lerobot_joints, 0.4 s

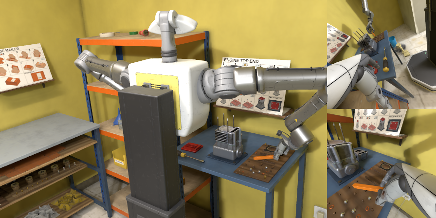R joints 64 81 -110 120 145 10 -29, 452 -300 75, -13 48 -87, 96 28 1, 0, tips 18 40 122, 19 62 123, 7 48 68, -11 46 61. L joints 15 101 -65 140 80 -16 -36, 311 358 117, 0 1 -100, -30 95 1, 74, tips 9 10 133, 16 -112 134, 6 -47 81, -11 -43 72. Torso joints 879. Base. Camera -934 -777 817, 73 61 -31, 62 -78 -8
{"right_j1.pos": 63.7, "right_j2.pos": 80.9, "right_j3.pos": -110.3, "right_j4.pos": 119.6, "right_j5.pos": 144.8, "right_j6.pos": 9.8, "right_j7.pos": -29.3, "right_grip.pos": 0, "right_thumb_x.pos": 17.9, "right_thumb_y.pos": 39.5, "right_thumb_z.pos": 121.9, "right_index_x.pos": 19.3, "right_index_y.pos": 61.8, "right_index_z.pos": 123.4, "right_middle_x.pos": 6.8, "right_middle_y.pos": 47.9, "right_middle_z.pos": 68.0, "right_ring_x.pos": -10.9, "right_ring_y.pos": 46.1, "right_ring_z.pos": 60.7, "left_j1.pos": 14.9, "left_j2.pos": 101.0, "left_j3.pos": -65.1, "left_j4.pos": 140.3, "left_j5.pos": 80.2, "left_j6.pos": -16.2, "left_j7.pos": -35.9, "left_grip.pos": 71, "left_thumb_x.pos": 8.7, "left_thumb_y.pos": 10.2, "left_thumb_z.pos": 133.0, "left_index_x.pos": 16.4, "left_index_y.pos": -112.5, "left_index_z.pos": 134.2, "left_middle_x.pos": 6.2, "left_middle_y.pos": -46.8, "left_middle_z.pos": 80.7, "left_ring_x.pos": -10.7, "left_ring_y.pos": -43.4, "left_ring_z.pos": 71.9, "t1.pos": 879.2, "forward.pos": 0.0, "left.pos": 0.0, "turn_left.pos": 0.0}

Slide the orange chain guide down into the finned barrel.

{"right_j1.pos": 83.0, "right_j2.pos": 76.0, "right_j3.pos": -127.1, "right_j4.pos": 121.9, "right_j5.pos": 147.6, "right_j6.pos": 7.1, "right_j7.pos": -38.8, "right_grip.pos": 0, "right_thumb_x.pos": 18.7, "right_thumb_y.pos": 48.1, "right_thumb_z.pos": 118.5, "right_index_x.pos": 21.0, "right_index_y.pos": 53.1, "right_index_z.pos": 119.2, "right_middle_x.pos": 6.8, "right_middle_y.pos": 47.4, "right_middle_z.pos": 68.2, "right_ring_x.pos": -10.8, "right_ring_y.pos": 45.3, "right_ring_z.pos": 61.3, "left_j1.pos": 14.9, "left_j2.pos": 101.0, "left_j3.pos": -65.2, "left_j4.pos": 140.4, "left_j5.pos": 80.3, "left_j6.pos": -16.1, "left_j7.pos": -36.0, "left_grip.pos": 71, "left_thumb_x.pos": 8.8, "left_thumb_y.pos": 10.4, "left_thumb_z.pos": 133.3, "left_index_x.pos": 16.6, "left_index_y.pos": -112.6, "left_index_z.pos": 134.2, "left_middle_x.pos": 6.2, "left_middle_y.pos": -46.8, "left_middle_z.pos": 80.7, "left_ring_x.pos": -10.7, "left_ring_y.pos": -43.4, "left_ring_z.pos": 71.8, "t1.pos": 879.1, "forward.pos": 0.1, "left.pos": 0.1, "turn_left.pos": 0.0}
